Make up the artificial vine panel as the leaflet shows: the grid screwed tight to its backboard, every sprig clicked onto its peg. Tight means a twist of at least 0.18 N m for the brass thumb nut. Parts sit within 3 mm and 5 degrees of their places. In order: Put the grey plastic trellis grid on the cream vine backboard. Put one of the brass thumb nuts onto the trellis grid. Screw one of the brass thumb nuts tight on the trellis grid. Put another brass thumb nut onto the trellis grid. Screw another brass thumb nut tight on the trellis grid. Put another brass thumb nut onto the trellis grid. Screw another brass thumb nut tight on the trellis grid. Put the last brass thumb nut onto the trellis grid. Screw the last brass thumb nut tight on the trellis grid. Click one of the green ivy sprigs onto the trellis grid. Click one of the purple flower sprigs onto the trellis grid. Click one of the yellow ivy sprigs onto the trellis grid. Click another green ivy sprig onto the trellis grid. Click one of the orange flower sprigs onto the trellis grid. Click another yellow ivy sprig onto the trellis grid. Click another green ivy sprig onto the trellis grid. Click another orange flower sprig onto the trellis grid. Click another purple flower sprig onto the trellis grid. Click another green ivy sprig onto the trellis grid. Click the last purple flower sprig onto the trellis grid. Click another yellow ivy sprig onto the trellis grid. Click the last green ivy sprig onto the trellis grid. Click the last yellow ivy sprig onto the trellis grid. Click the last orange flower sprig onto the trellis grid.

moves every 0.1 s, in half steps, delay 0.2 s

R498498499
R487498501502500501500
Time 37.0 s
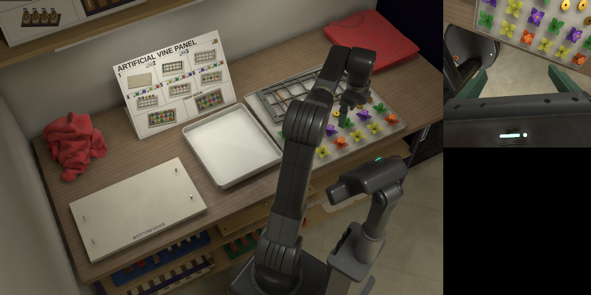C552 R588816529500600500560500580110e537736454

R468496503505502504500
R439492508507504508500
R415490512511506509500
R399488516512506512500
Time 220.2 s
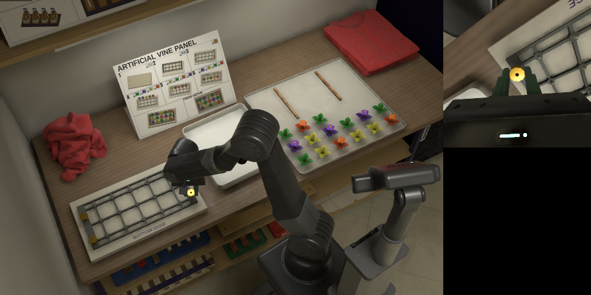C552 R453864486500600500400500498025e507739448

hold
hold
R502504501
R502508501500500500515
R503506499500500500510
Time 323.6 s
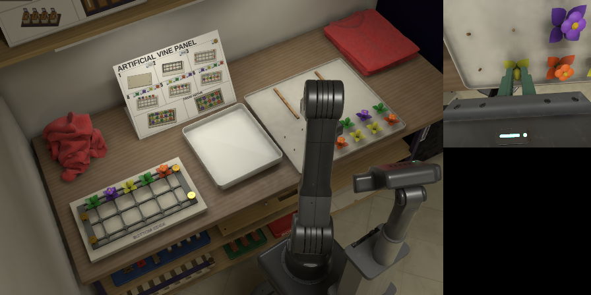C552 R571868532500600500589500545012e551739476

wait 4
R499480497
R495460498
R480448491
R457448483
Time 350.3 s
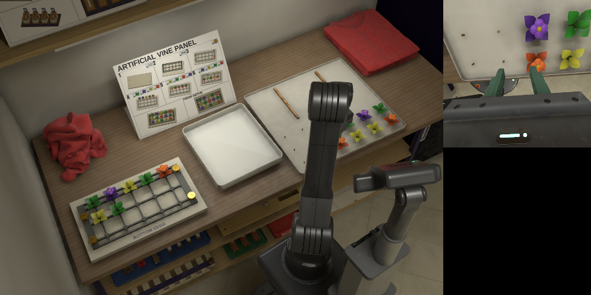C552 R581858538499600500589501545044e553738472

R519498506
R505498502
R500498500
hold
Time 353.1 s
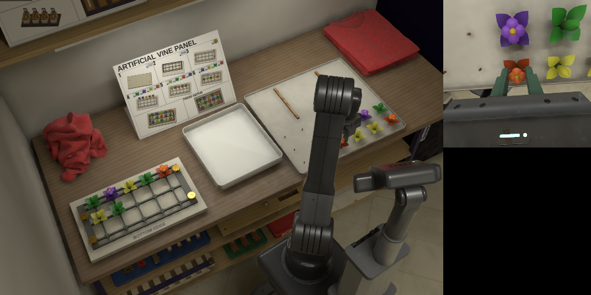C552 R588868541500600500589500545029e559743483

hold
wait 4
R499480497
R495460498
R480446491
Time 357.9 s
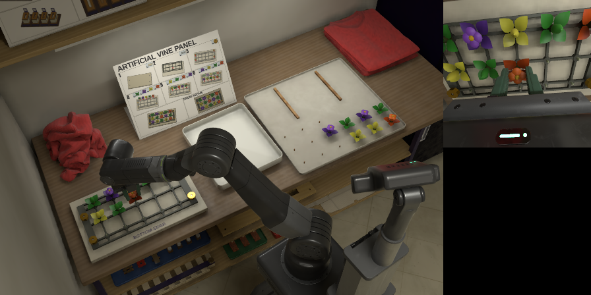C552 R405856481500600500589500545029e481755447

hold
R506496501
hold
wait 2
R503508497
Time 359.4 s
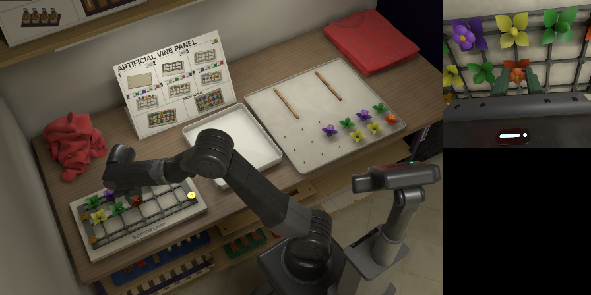C552 R406861480499600500589501545029e479756447

hold
hold
R503500499
R503502499501500498515
hold
R503504499
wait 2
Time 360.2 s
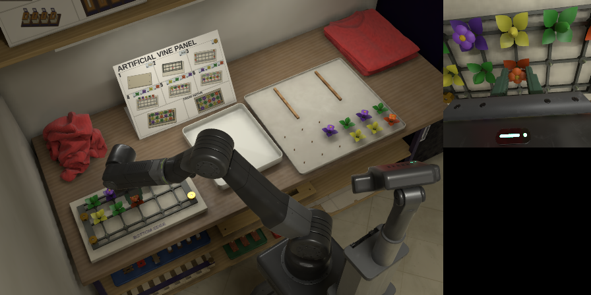C552 R406862480500600500589500545039e479756447

hold
R504478500
R506458501
R514438504
R526432510
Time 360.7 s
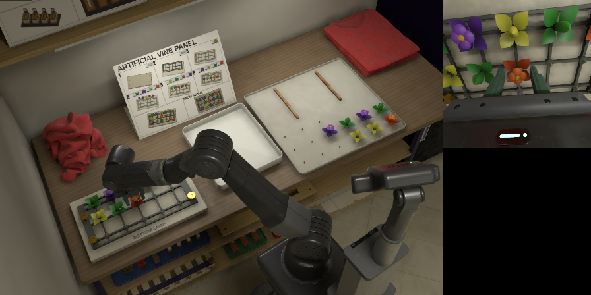C552 R406861480500600500589500545044e479756447

R555444523
R581466534
R596488541
R599500543
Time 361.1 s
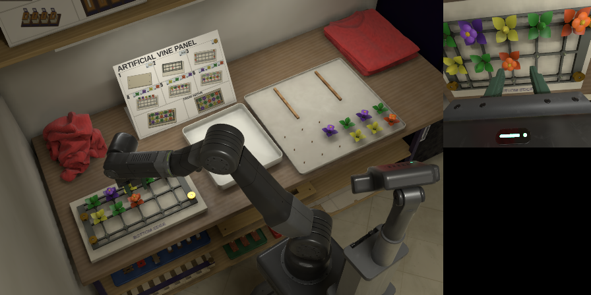C552 R412849483500600500589500545044e488749447

R602506542500500500500
R602506542
R604506543
R601506544
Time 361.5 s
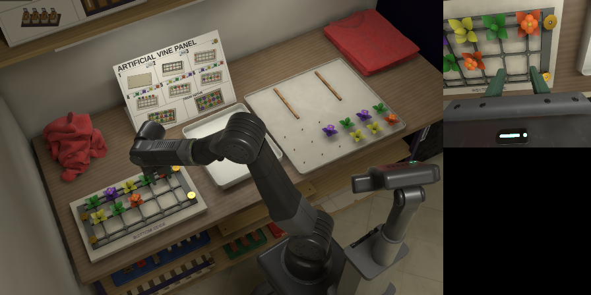C552 R432848492500600500589500545044e501742449

R602506542
R601504544
R601504544
R602506542
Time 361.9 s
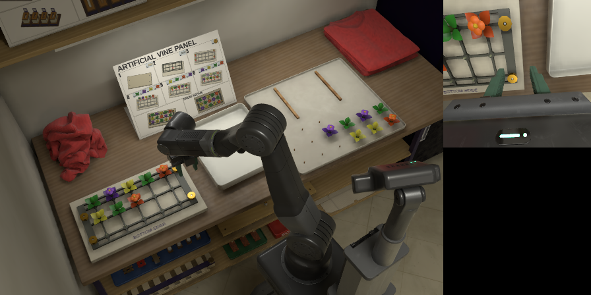C552 R454849501499600500589501545044e512738451

R602506542
R601506544
R601506544
R599508543
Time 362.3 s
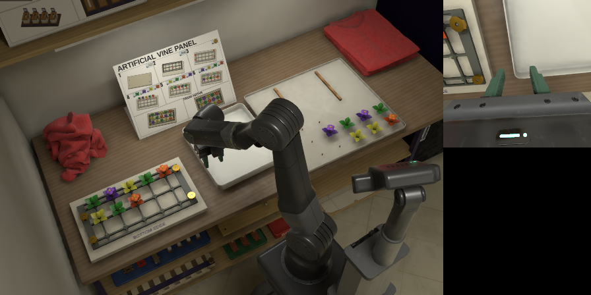C552 R476851510499600500589501545044e521735453

R599508543
R601506544
R601506544
R599506543
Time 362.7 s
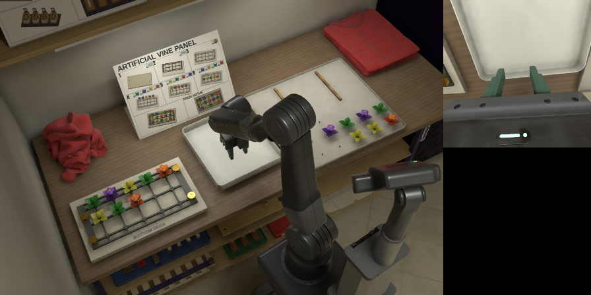C552 R497853520499600500589501545044e528734456

R599506543
R601506544
R600506545
R600506545
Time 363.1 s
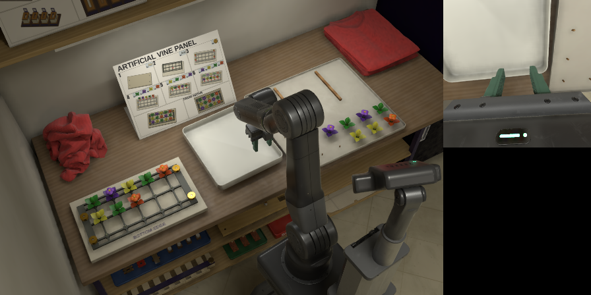C552 R518854529499600500589501545044e534735460

R601506544
R601506544
R598508545
R598506545
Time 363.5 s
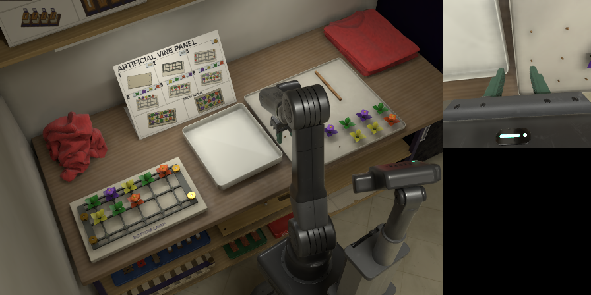C552 R540855538499600500589501545044e540736468

R598506545
R599506543
R594506540
R585504536
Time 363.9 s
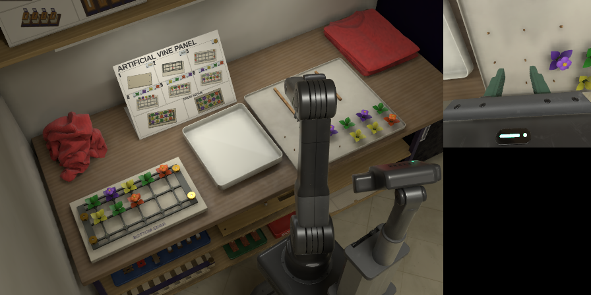C552 R561857547499600500589501545044e547740477

R561504525
R538502517
R516500507
hold
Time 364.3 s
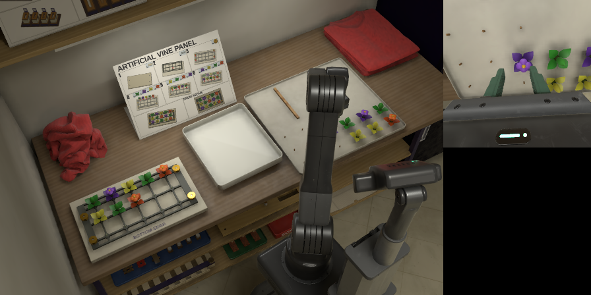C552 R579859555499600500589501545044e554744485

R499498497
hold
hold
hold
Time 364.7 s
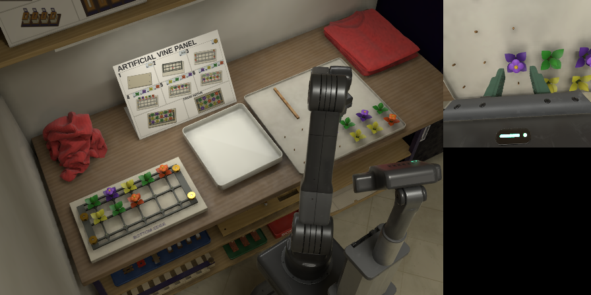C552 R581859556500600500589500545044e555745486

hold
R497498497
hold
R497500497
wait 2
R498510499
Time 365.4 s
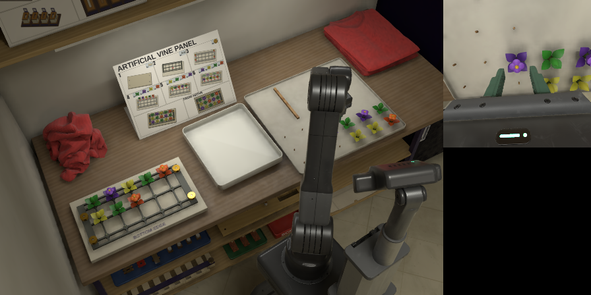C552 R581859556500600500589500545044e555745486

R498524499
R498532499
R499530497
R499526497
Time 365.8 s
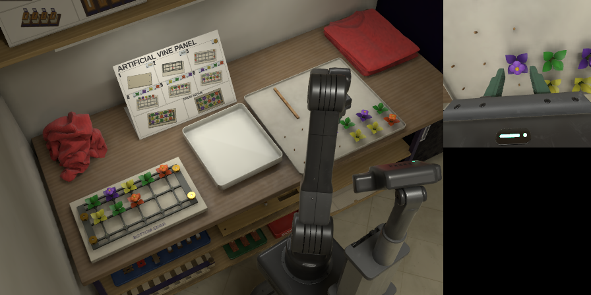C552 R581862556500600500589500545044e555746488

R499520497
R499510497
R499502497
hold
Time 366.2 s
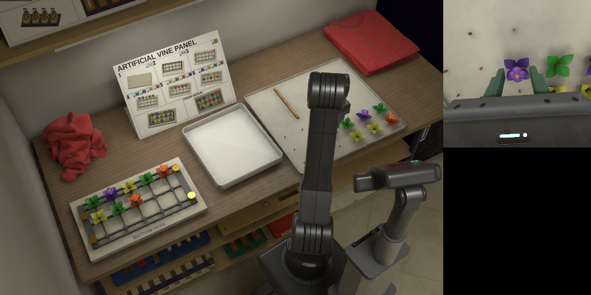C552 R581868556500600500589500545044e556748491

R499498497500500500460
R499498497500500500460
R499498497500500500460
hold
R501498498500500500468
hold
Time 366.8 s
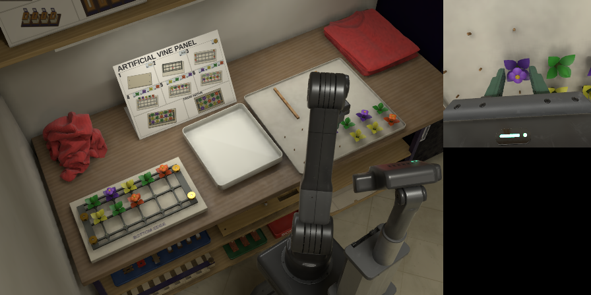C552 R581868556500600500589500545032e556748491

hold
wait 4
R499480497
R495458498
R476444489
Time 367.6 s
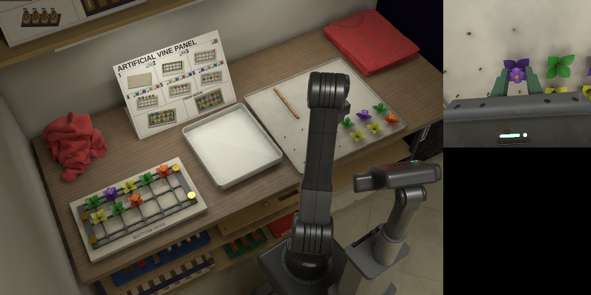C552 R581868556500600500589500545029e556748491

R455446478
R427464467
R406484460
R397494456
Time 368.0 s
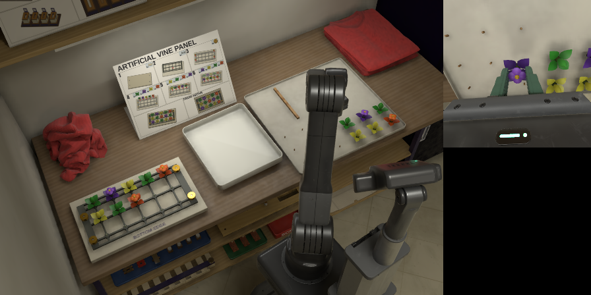C552 R576858554500600500589500545029e553743484

R396494453
R396496453
R396496453
R396496453
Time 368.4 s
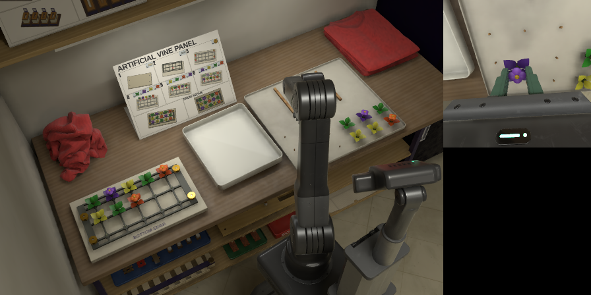C552 R555856545500600500589500545029e544738474

R395496455
R395496455
R395496455
R395494455
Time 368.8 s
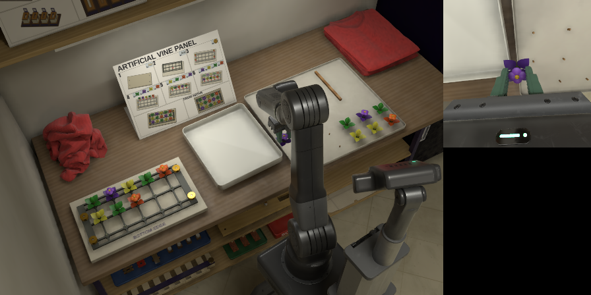C552 R533855536500600500589500545029e537736466

R395496455
R395496455
R395496455
R395496455
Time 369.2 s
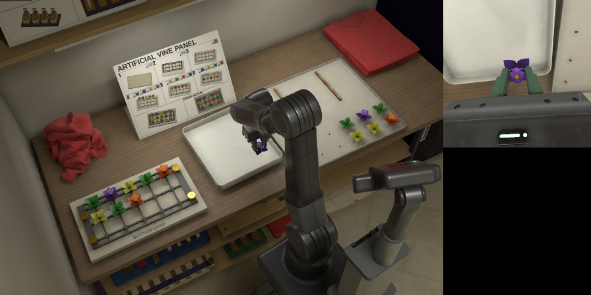C552 R510854526500600500589499545029e531735460

R395496455
R395496455
R394496457
R394496457
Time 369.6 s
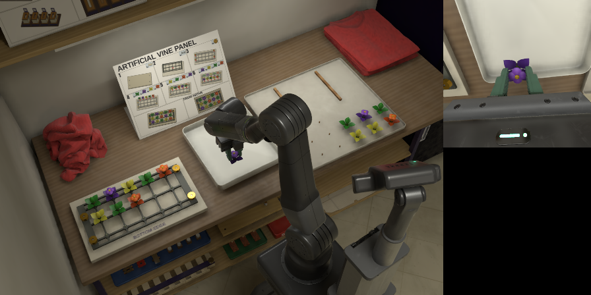C552 R488854517500600500589499545029e524735456

R394496457
R395496455
R397496456
R396496457
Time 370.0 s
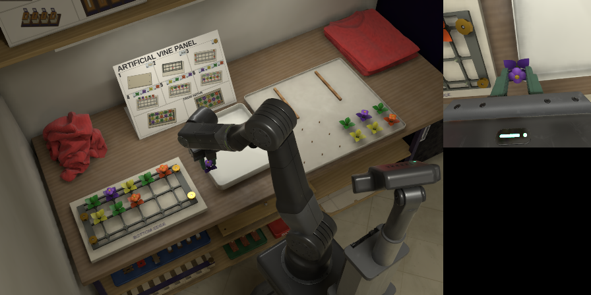C552 R466853507500600500589500545029e515737454

R396496457
R397496456
R400496455
R406500460
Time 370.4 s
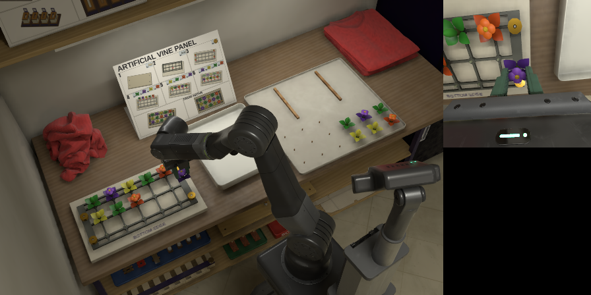C552 R443852498500600500589500545029e504741452

R421504466
R451514478
R481520489
R497514497
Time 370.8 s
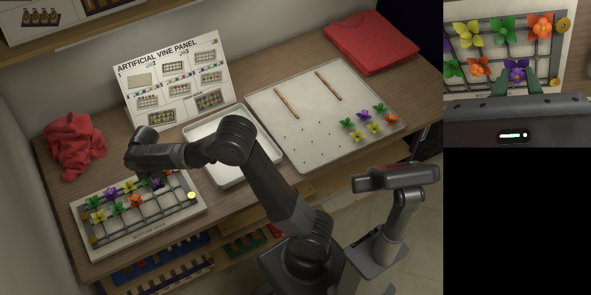C552 R423853489500600500589500545029e492747450

hold
hold
hold
hold
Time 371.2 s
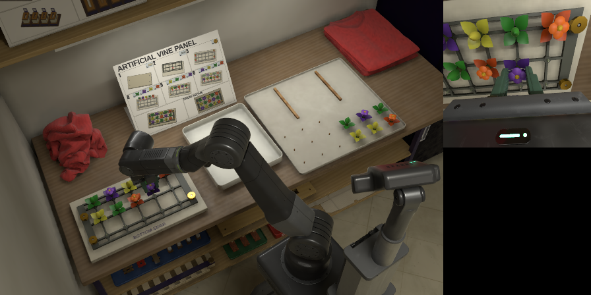C552 R420856488500600500589500545029e489749450

R504498502
R505498502
hold
R504496500
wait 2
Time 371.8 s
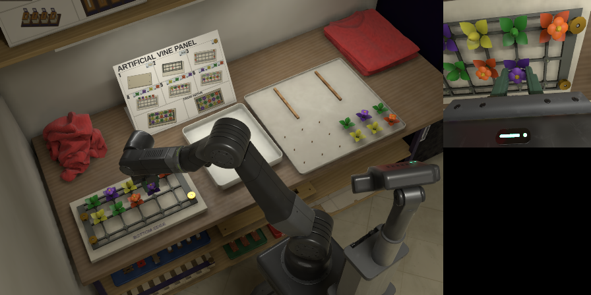C552 R420856488500600500589500545029e490749450

R504508500
R505518498
R503522497
R503520497
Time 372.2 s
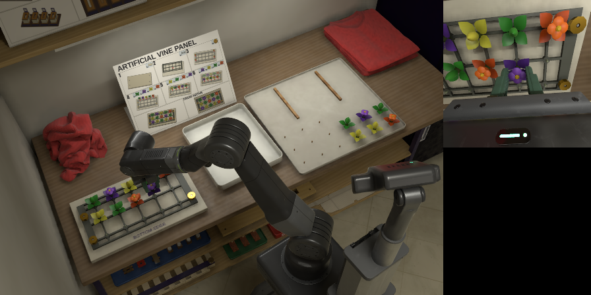C552 R421857488500600500589500545029e490749450

R503518499
R503514499
R503508499
hold
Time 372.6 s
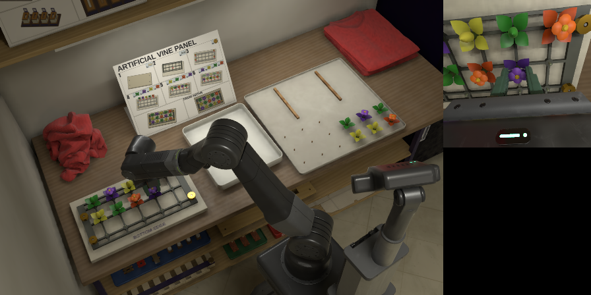C552 R421861488500600500589500545029e488750450

R504502500
R504498500
hold
hold
R503500499
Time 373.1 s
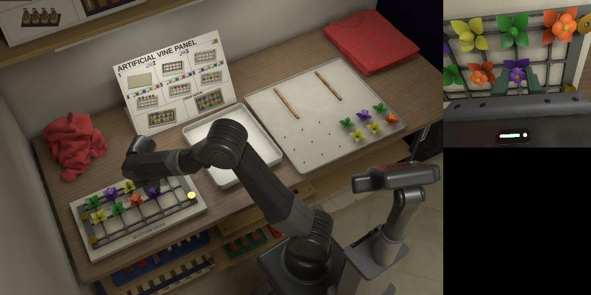C552 R421861488499600500589501545029e488750450

R503502499501500498515
hold
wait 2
R502498501500500500500
hold
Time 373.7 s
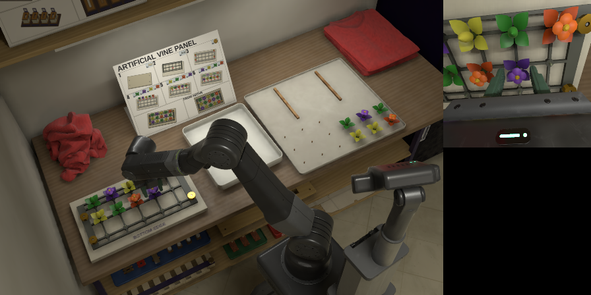C552 R421862488500600500589500545044e487750450

hold
hold
R504478500
R506458501
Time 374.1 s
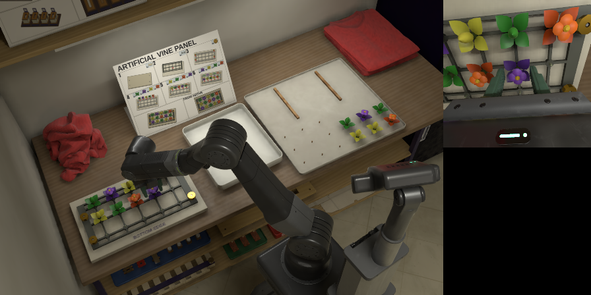C552 R421862488500600500589500545044e487750451

R515438505
R528432511
R555446523
R584468533
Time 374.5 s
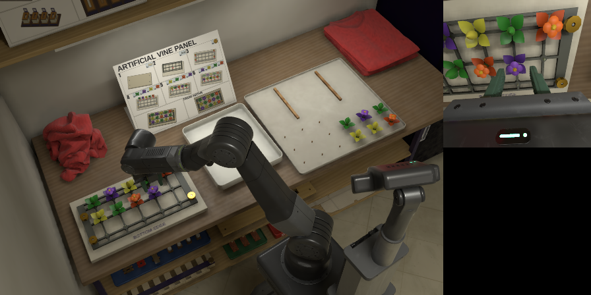C552 R422852489500600500589500545044e491747450

R599488543
R601500544
R602506542
R604506543
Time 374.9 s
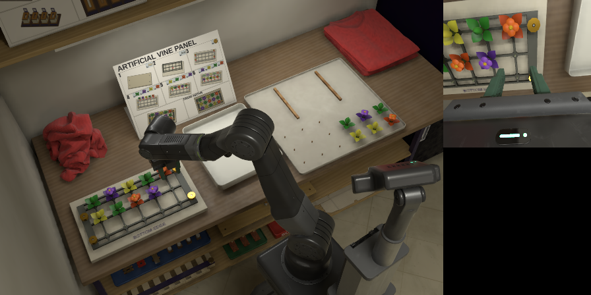C552 R440847496499600500589501545044e504741450

R603506544
R603506544
R604506543
R602506542
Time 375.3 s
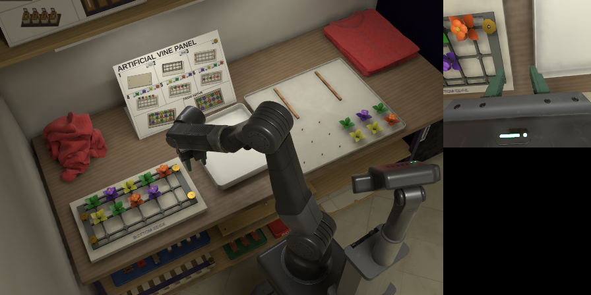C552 R461848506499600500589501545044e515737452

R601508544
R603508544
R603506544
R601506544
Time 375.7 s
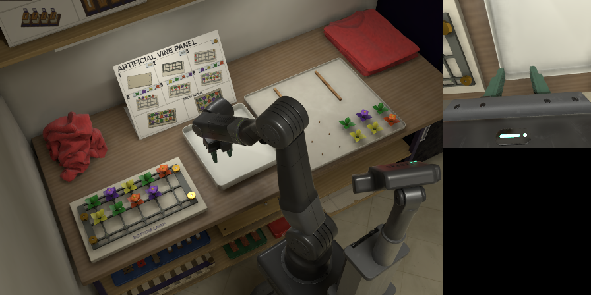C552 R483850515499600500589501545044e523735454

R601506544
R601506544
R601506544
R601508544
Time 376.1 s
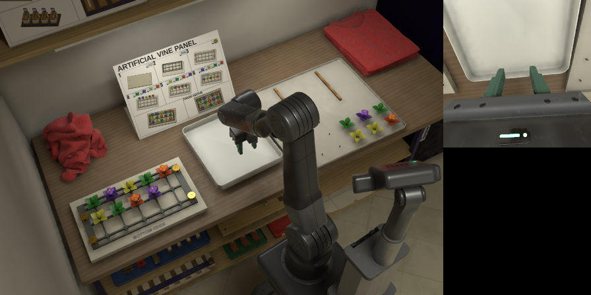C552 R505852524499600499589501545044e530734457

R603506544
R603506544
R600506545
R600508545
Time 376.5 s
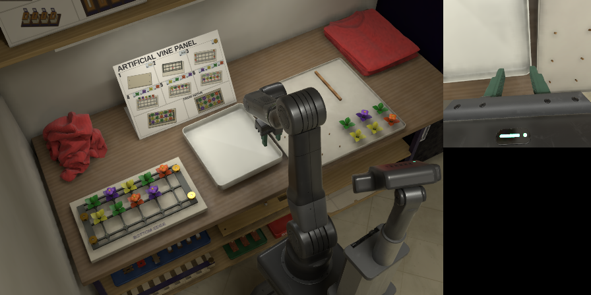C552 R527853534499600500589501545044e535735463

R601508544
R601508544
R600506545
R602506546
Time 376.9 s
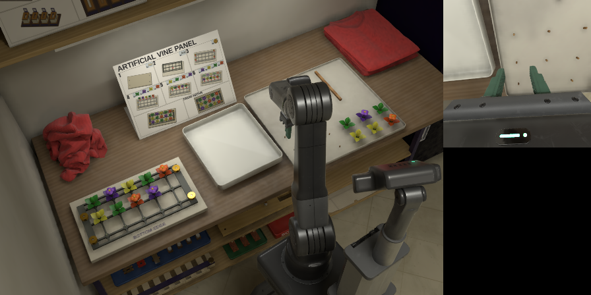C552 R548855543499600500589501545044e541737471

R601506544
R601506544
R601506544
R600506541
